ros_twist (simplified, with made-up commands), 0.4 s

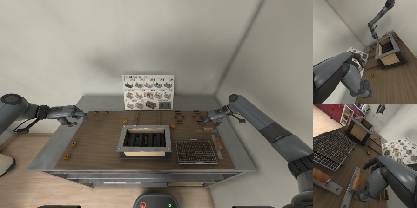R 538 -364 88, 0 0 -100, 13 99 0, 50, tips 17 1 124, 28 91 125, 6 44 75, -13 40 67. L 458 403 231, 13 -28 -95, -40 86 -31, 23, tips 17 -19 108, 26 -73 109, 6 -44 74, -13 -40 66. Base. Head 0 45. Camera 131 0 695, 71 0 -71, 0 -100 0

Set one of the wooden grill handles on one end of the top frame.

right_twist: {linear: {x: 0.001, y: 0.003, z: -0.020}, angular: {x: 0.00, y: -0.02, z: 0.02}}
right_gripper: {position: 0.049}
right_thumb: {thumb_x: 0.000, thumb_y: 0.000, thumb_z: 0.000}
right_index: {index_x: 0.000, index_y: 0.000, index_z: 0.000}
right_middle: {middle_x: 0.000, middle_y: 0.000, middle_z: 0.000}
right_ring: {ring_x: 0.000, ring_y: 0.000, ring_z: 0.000}
left_twist: {linear: {x: 0.000, y: 0.001, z: 0.000}, angular: {x: 0.00, y: 0.00, z: 0.00}}
left_gripper: {position: 0.023}
left_thumb: {thumb_x: 0.000, thumb_y: 0.000, thumb_z: 0.000}
left_index: {index_x: 0.000, index_y: 0.000, index_z: 0.000}
left_middle: {middle_x: 0.000, middle_y: 0.000, middle_z: 0.000}
left_ring: {ring_x: 0.000, ring_y: 0.000, ring_z: 0.000}
cmd_vel: {linear: {x: 0.000, y: 0.000}, angular: {z: 0.000}}
head: {pan: 0.00, tilt: 0.00}
